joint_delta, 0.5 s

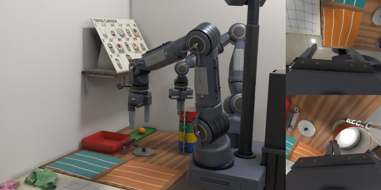R joints -30 7 -15 122 -21 59 75, 334 -174 204, 0 0 -100, -73 -68 0, 3. L joints -23 0 -16 116 -21 68 16, 339 236 247, 0 0 -100, 0 -100 0, 110. Torso joints 516. Base. Camera -339 1480 625, 46 -87 -18, -88 -47 1

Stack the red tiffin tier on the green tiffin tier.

R504508498506498485500497 B500500500
